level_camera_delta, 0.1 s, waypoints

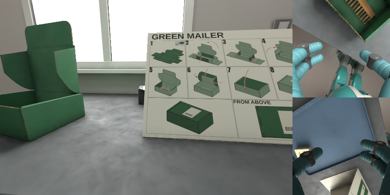R 574 31 182, 0 100 0, -47 0 -88, 66, tips 0 -42 141, 12 41 142, -12 41 142. L -337 -38 195, 1 100 9, 91 -4 42, 64, tips 0 41 140, 12 -40 142, -12 -40 141. Base. Camera 154, 0 23 97, 100 0 0

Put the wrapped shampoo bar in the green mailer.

R499506530500499499501t500500500i500500501m500500501 L501501500500500500501t500500500i500500500m500499501 B500500500
